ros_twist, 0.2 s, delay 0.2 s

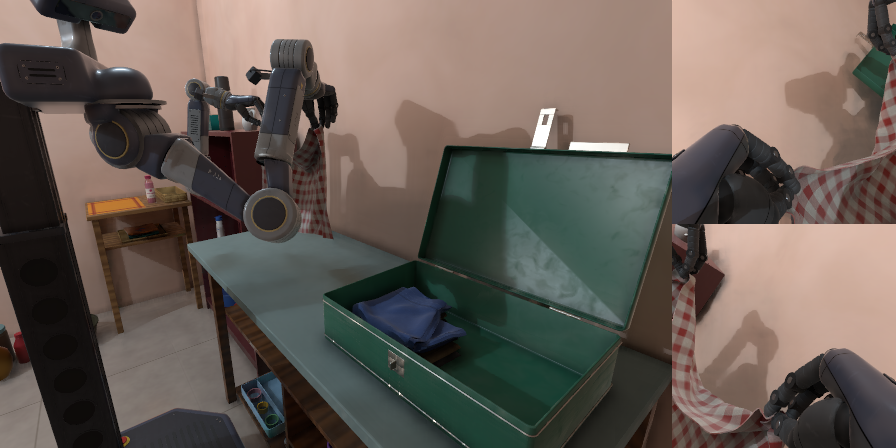R 494 -189 442, 37 34 -87, 64 59 50, 0, tips 16 47 122, 26 53 125, 4 53 125, -13 47 122, -28 50 109. L 491 132 442, 41 -34 -85, -65 54 -53, 0, tips 15 -51 120, 23 -54 124, 3 -53 124, -13 -50 121, -28 -52 109. Base. Camera 5 -975 450, 54 79 -28, 82 -57 -3

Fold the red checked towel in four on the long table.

right_twist: {linear: {x: 0.024, y: -0.003, z: -0.009}, angular: {x: 0.00, y: 0.00, z: 0.00}}
right_gripper: {position: 0.000}
right_thumb: {thumb_x: 0.000, thumb_y: 0.000, thumb_z: 0.000}
right_index: {index_x: 0.000, index_y: 0.000, index_z: 0.000}
right_middle: {middle_x: 0.000, middle_y: 0.000, middle_z: 0.000}
right_ring: {ring_x: 0.000, ring_y: 0.000, ring_z: 0.000}
right_little: {little_x: 0.000, little_y: 0.000, little_z: 0.000}
left_twist: {linear: {x: 0.024, y: 0.002, z: -0.009}, angular: {x: 0.00, y: 0.00, z: 0.00}}
left_gripper: {position: 0.000}
left_thumb: {thumb_x: 0.000, thumb_y: 0.000, thumb_z: 0.000}
left_index: {index_x: 0.000, index_y: 0.000, index_z: 0.000}
left_middle: {middle_x: 0.000, middle_y: 0.000, middle_z: 0.000}
left_ring: {ring_x: 0.000, ring_y: 0.000, ring_z: 0.000}
left_little: {little_x: 0.000, little_y: 0.000, little_z: 0.000}
cmd_vel: {linear: {x: 0.000, y: 0.000}, angular: {z: 0.00}}
